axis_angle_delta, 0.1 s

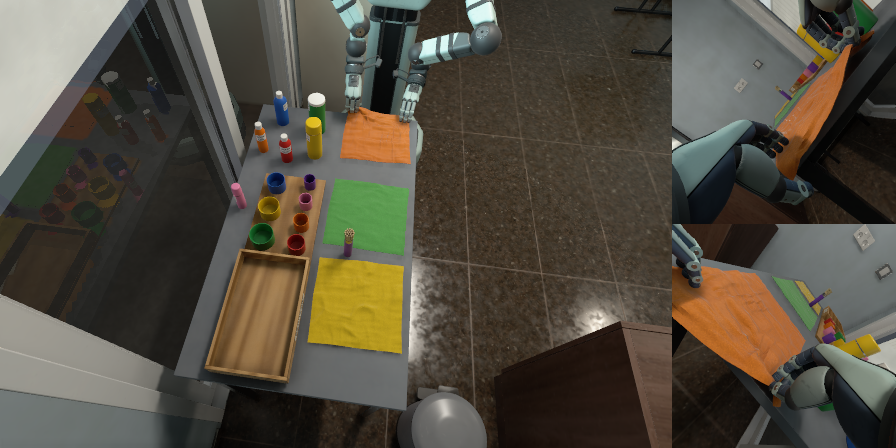R 461 -84 16, 7 0 -100, 99 10 7, 0, tips 14 36 103, 18 49 105, 4 47 104, -11 44 102. L 438 94 -15, 49 -6 -87, -86 9 -50, 55, tips 13 -6 105, 18 -73 105, 3 -73 105, -11 -73 102. Base. Camera 1487 21 971, -49 -8 -87, -18 98 1

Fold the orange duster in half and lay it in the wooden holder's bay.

right position: 0.0 -0.1 0.0; rotation: 0.87 0.46 -0.19 0.1; thumb: 0.1 1.4 -0.6; index: -0.1 -1.1 -0.4; middle: 0.0 -0.2 -0.1; ring: 0.0 0.0 0.0
left position: 0.2 -0.1 -0.3; rotation: -0.15 -0.99 0.00 6.3; gripper: 5.4; thumb: 0.0 0.0 0.0; index: 0.0 0.1 0.0; middle: 0.0 0.0 0.0; ring: 0.0 0.2 0.0
base: 0.0 0.0 0.0
